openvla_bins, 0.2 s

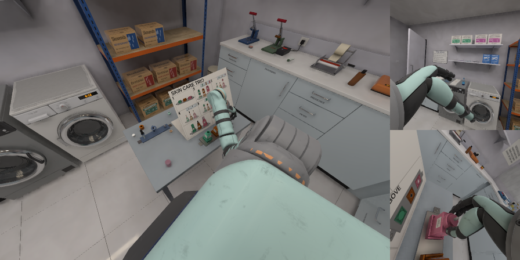R 198 -70 783, -1 62 78, 99 -11 10, 24, tips 8 21 104, 21 57 106, 5 58 105. L -518 288 3, -9 -40 91, 91 35 24, 81, tips 13 10 103, 18 -89 104, 3 -89 105. Base. Head -49 51. Camera 656, 1 -62 -78

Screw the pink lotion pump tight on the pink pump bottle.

128 128 128 128 128 128 33 117 112 133 130 135 130 129 135 131 128 128 128 128 128 128 255 128 128 128 128 128 128 128 128 128 128 128 128 128 128
